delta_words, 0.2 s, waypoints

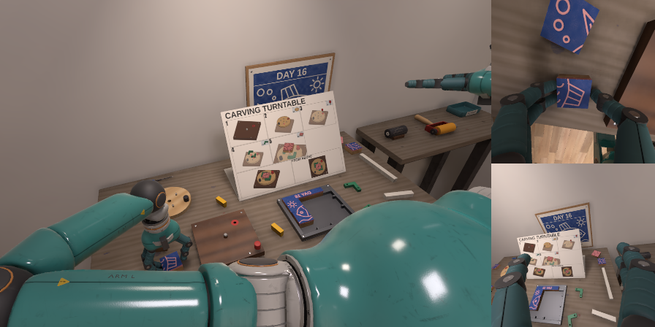R 439 254 644, -47 31 83, 88 17 44, 126, tips 0 -75 146, 12 74 147, -12 74 147. L -222 627 424, 0 100 0, 87 0 48, 48, tips 0 34 146, 12 -31 147, -12 -31 147. Base. Camera 1471, -2 59 80, 100 4 0

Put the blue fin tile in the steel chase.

R right 0 L up 1 tipaway 0 close 19t500489498i500508498m500508498
